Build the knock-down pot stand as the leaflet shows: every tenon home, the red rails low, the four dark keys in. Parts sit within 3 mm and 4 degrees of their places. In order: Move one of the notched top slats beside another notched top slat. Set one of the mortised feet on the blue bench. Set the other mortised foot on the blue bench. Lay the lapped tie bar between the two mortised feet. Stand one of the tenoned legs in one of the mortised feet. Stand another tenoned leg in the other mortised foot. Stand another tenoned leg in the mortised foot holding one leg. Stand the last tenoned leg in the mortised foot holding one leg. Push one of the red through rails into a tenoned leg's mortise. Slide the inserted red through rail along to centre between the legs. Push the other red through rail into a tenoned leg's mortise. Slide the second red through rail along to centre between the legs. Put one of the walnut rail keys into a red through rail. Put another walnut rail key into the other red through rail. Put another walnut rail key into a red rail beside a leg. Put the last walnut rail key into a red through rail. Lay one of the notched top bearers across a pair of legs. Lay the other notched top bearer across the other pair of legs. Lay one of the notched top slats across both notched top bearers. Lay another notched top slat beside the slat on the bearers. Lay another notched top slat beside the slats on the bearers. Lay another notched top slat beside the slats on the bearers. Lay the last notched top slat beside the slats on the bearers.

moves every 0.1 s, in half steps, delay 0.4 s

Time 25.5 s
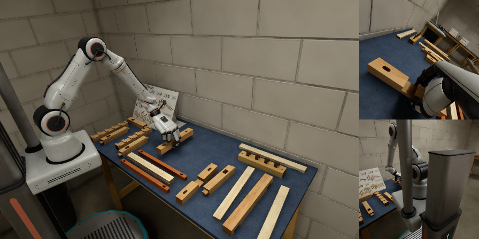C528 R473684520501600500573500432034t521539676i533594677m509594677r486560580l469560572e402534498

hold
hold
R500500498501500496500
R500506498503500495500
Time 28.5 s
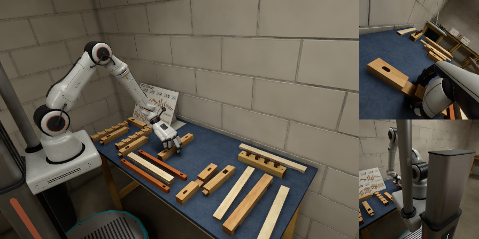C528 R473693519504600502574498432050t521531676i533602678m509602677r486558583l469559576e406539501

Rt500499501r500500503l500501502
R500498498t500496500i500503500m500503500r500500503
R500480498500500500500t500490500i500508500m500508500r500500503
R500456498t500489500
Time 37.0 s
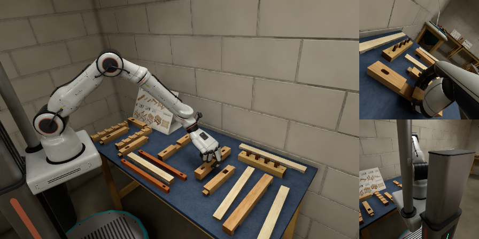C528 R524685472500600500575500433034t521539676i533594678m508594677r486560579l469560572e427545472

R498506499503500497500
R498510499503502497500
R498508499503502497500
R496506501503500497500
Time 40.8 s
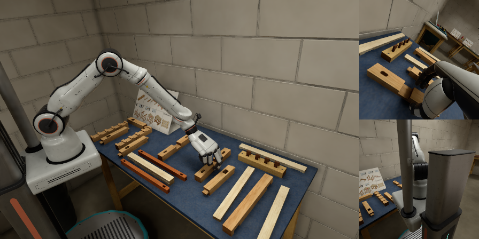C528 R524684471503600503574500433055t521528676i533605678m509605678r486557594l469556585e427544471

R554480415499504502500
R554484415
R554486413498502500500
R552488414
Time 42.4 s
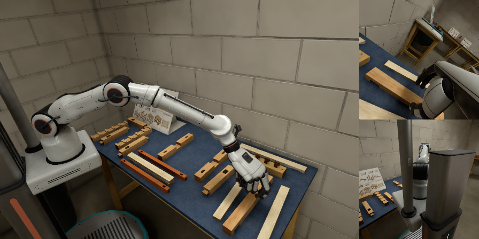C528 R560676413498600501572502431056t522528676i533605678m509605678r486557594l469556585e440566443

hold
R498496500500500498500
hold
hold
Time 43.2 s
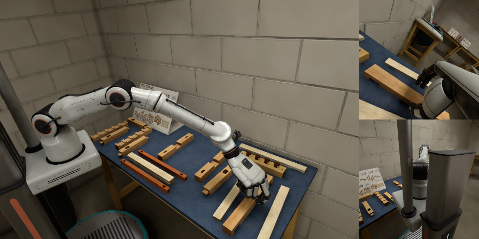C528 R560681413500600501572500431056t522528676i533605678m509605678r486557594l469556585e441570443

R496524501
R498516500
R498508500
hold
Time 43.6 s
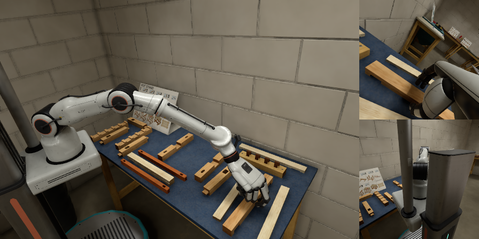C528 R560688413500600501572501431056t522528676i533605678m509605678r486557594l469556585e442573443

hold
hold
hold
Rt500506500i500495500m500495500
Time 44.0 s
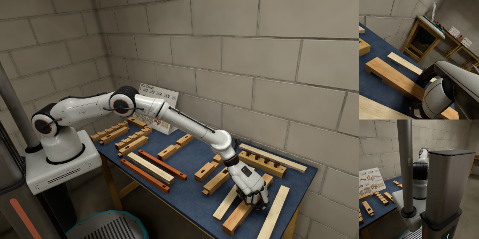C528 R560691413500600501572500431056t522528676i533605678m509605678r486557594l469556585e443577443

Rt500511500i500489500m500489500
Rt500511500i500488500m500489500
Rt500510500i500489500m500489500
Rt500500499i500499500m500500499l501500499
Rt501514496i499494497m500495497r500500497l501500497
R496498501498500500500t502528491i498488495m500489494r500500496l501500496
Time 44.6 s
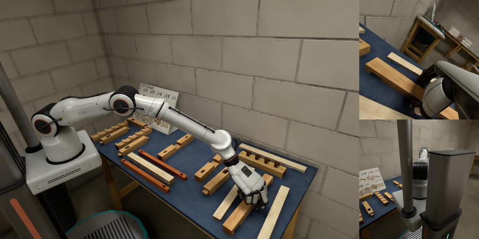C528 R560691413500600500572500431041t522536676i534597678m509597678r486557594l469556585e443576443

Rt503534489i498483495m499485494r500500496
R498496500r500500496l501501496
Rt503533489i498482495m499484494r500500496
Rr500501496l501501497
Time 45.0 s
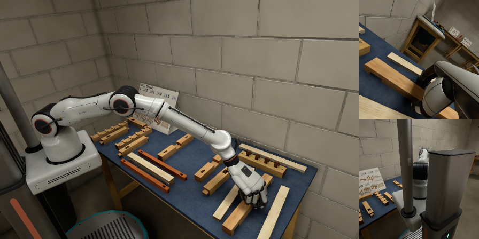C528 R560691413500600500572500431035t522538676i534595678m509595677r486557592l470556583e443576443

Rr500501496l500501497
Rr500501496l500501497
R498484500
R498462500r499501497l500501497
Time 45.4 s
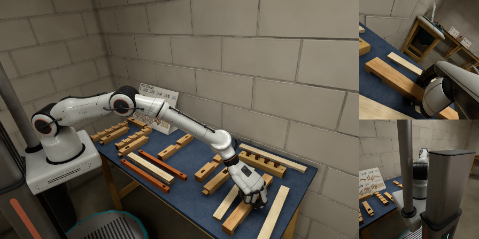C528 R560691413500600500572500431034t522539676i534594678m508594677r486557587l470557578e443577443

R495442512498496499500
R486436530498488500500r499502498l500501498
R478446548496478501500
R473458562494472501500
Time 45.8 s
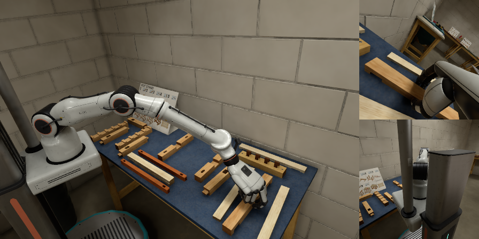C528 R560690413500600500572500431034t522539676i534594678m508594677r486558583l470558575e442576443

R466468572494468501500r500502499l500500499
R464472574496468501500
R462474575498466499500
R461478571498466499500
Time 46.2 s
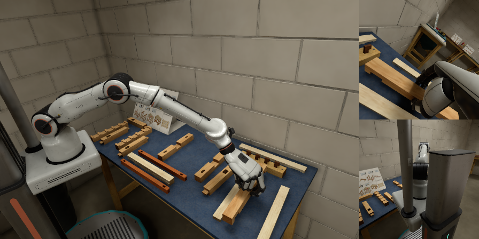C528 R557678420501600497580498440034t522539676i534594678m508594677r486560580l469559573e439564445

R457482570498468500500
R457484570498468500500
R455486570500466500500
R455488570500466502500
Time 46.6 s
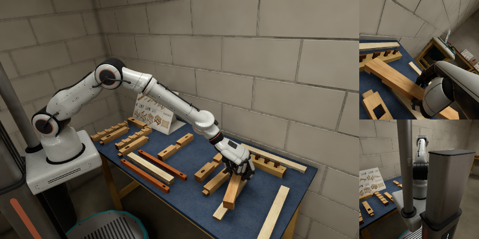C528 R550673436503600493592495461034t522539676i534594678m508594677r486561580l469559572e433550450

R452492569500466502500
R452496567502468501500
R450500565502466501500
R450500565502466501500
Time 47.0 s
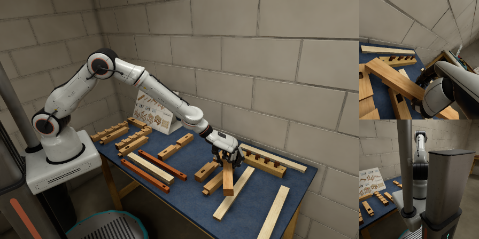C528 R542670451505600492599494486034t522539676i534594678m508594677r486561580l469559572e427541454

R448502566503466503500
R450502565505466503500
R447504564503466505500
R449504561503466505500
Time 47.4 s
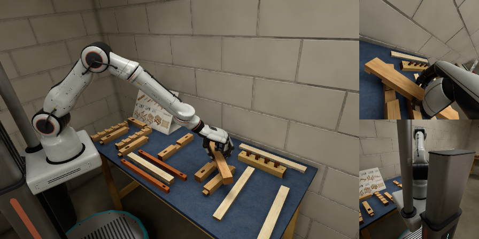C528 R533669465506600493599495511034t522539676i534594678m508594677r486561580l469559572e422535456

R450504559503468505500
R450502559503468505500
R454500558503468505500
R457502553503470505500
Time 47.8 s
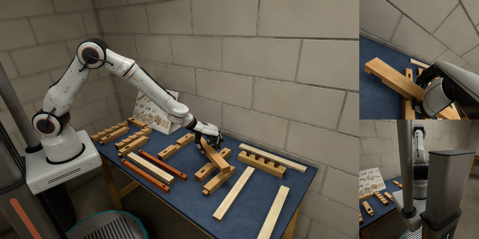C528 R523669480506600495593496536034t522539676i534594678m508594677r486561580l469559572e419532459

R460506548503472505500
R464508541503474503500
R469514534503478503500
R477524526503484503500
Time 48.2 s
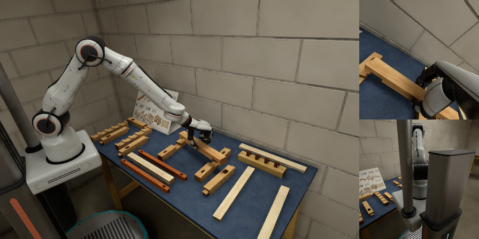C528 R513670492503600498582499557034t522539676i534594678m508594677r486561580l469559572e417530461

R487530515
R495534505502496501500
R498524500
R500510498
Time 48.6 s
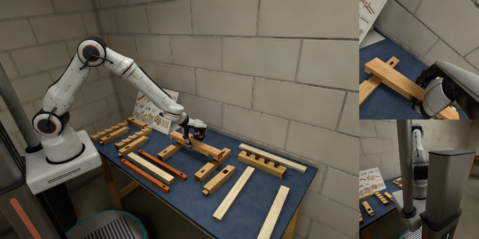C528 R505673501501600499570500571034t522539676i534594678m508594677r486561580l469559572e417531463

hold
hold
hold
R500508498500502500500
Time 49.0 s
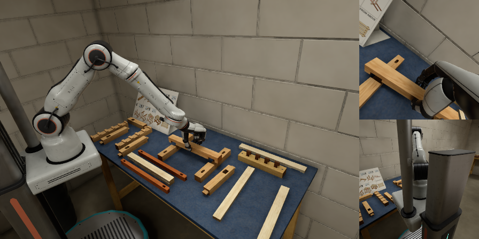C528 R504679503500600500568500573034t522539676i534594678m508594677r486561580l469559572e421535464

R499518496
R499522496500502502500
R499518496
R497514497t504534489i497482495m500485495
hold
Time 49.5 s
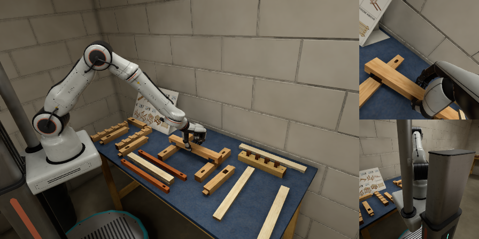C528 R505680502500600500568500573034t521539676i534594678m508594677r486561580l469559572e422536464

hold
hold
hold
R498498500
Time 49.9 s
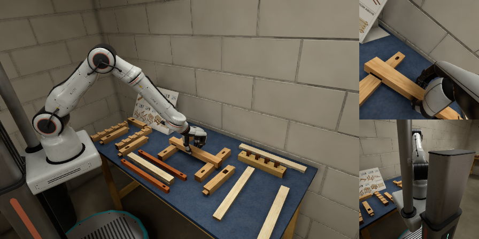C528 R505685502499600500569501572034t521539676i534594678m509594677r486561580l469559572e424538464

R498502499500500498500
R498504499
R498506500
R498502500
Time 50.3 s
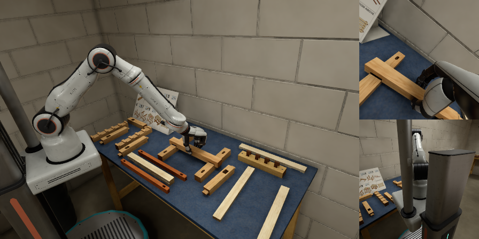C528 R505685502499600500569500572034t522539676i533594678m509594677r486561580l469559572e424538464

hold
hold
R498498499
R498504499
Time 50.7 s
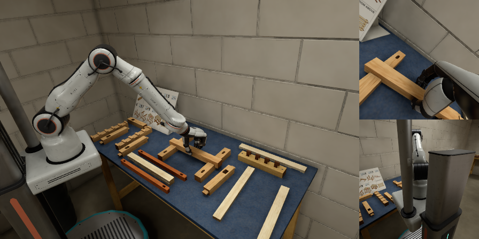C528 R505686502500600500569500572034t521539676i533594678m509595677r486561580l469559572e425539464

R498506500
hold
hold
R498496499
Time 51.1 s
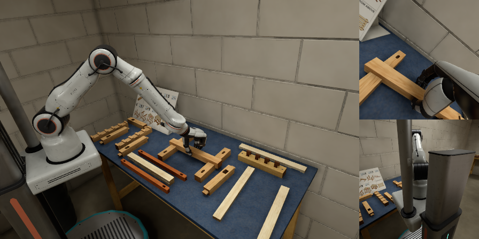C528 R505687502500600500569500572034t521539676i533594678m509595677r486561580l469559572e425539464

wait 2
R498496500
hold
R497496503
hold
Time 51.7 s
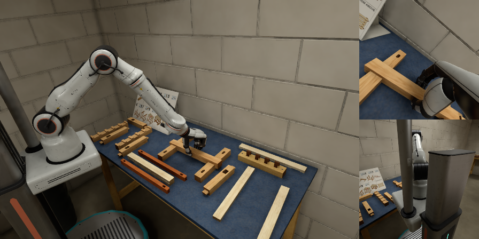C528 R505688502500600500569500572034t521539676i533594678m509595677r486561580l469559572e425540464

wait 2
R498498499
R498504499502500501500t505534488
R498508499
R498508499
R498508499
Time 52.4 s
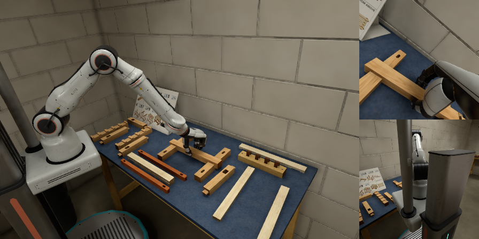C528 R504688502500600500569500572034t521539676i533594678m509595677r486561580l469559572e425540464

R498508499
R498506500
hold
hold
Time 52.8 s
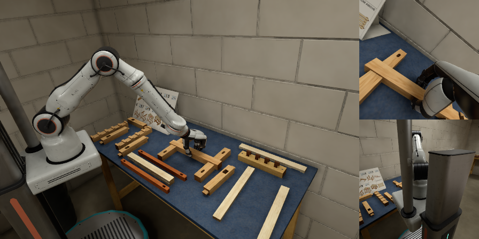C528 R504690502499600501569500572034t522539676i533594678m509595677r486561580l469559572e426541464

R498496500
hold
hold
hold
